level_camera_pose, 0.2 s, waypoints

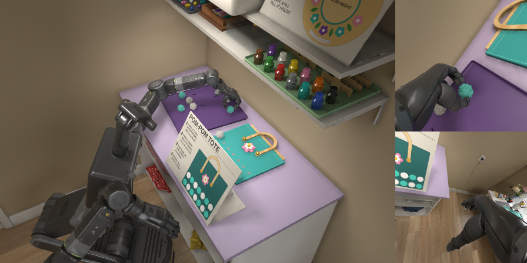R -156 1016 620, 0 100 0, 100 0 -6, 96, tips 15 -12 123, 21 106 124, 4 106 125, -13 107 122, -28 104 102. L 156 1215 1505, 0 100 0, -100 0 -5, 39, tips 15 -20 124, 23 -75 125, 6 -75 125, -10 -41 66, -22 -39 59. Base. Camera 2060, -2 68 73, 100 3 0
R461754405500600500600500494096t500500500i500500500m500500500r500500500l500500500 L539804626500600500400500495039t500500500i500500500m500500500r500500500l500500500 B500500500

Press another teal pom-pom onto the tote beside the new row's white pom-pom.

L539806626500600500400500494039t500501500i501500500r499500500l501500500
